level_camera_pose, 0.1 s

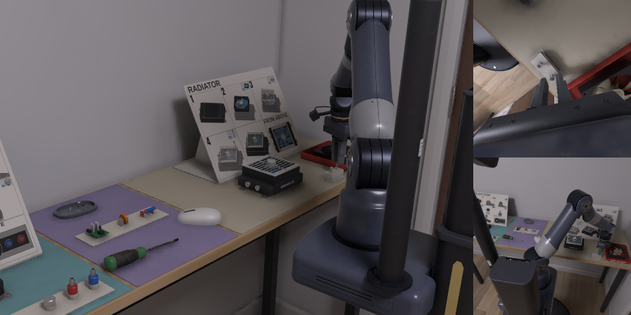R 324 633 1766, 0 100 -1, -45 1 90, 18. Base. Camera 692, 1 34 94, 100 -3 0
R581658691500600499455501590018 B500500500

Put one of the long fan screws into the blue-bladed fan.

R581659692
